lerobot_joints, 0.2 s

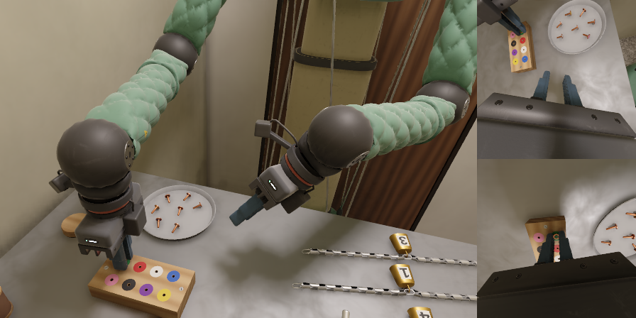R joints 18 24 -14 85 -154 97 98, 756 -374 42, 0 0 -100, -100 -6 0, 11. L joints 16 1 -36 92 36 -77 97, 665 -191 97, 8 -59 -80, -85 39 -37, 27. Torso joints 944. Camera 1045 -149 479, -81 -12 -57, -19 98 5
{"right_j1.pos": 17.5, "right_j2.pos": 23.7, "right_j3.pos": -14.3, "right_j4.pos": 85.2, "right_j5.pos": -153.7, "right_j6.pos": 96.5, "right_j7.pos": 97.6, "right_grip.pos": 10, "left_j1.pos": 15.7, "left_j2.pos": 1.0, "left_j3.pos": -36.1, "left_j4.pos": 92.3, "left_j5.pos": 35.8, "left_j6.pos": -77.2, "left_j7.pos": 97.2, "left_grip.pos": 24, "t1.pos": 943.5}

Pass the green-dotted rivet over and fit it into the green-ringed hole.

{"right_j1.pos": 17.6, "right_j2.pos": 24.2, "right_j3.pos": -14.9, "right_j4.pos": 85.3, "right_j5.pos": -153.0, "right_j6.pos": 96.1, "right_j7.pos": 98.1, "right_grip.pos": 0, "left_j1.pos": 15.7, "left_j2.pos": 1.0, "left_j3.pos": -36.1, "left_j4.pos": 92.4, "left_j5.pos": 35.9, "left_j6.pos": -77.3, "left_j7.pos": 97.2, "left_grip.pos": 24, "t1.pos": 942.7}
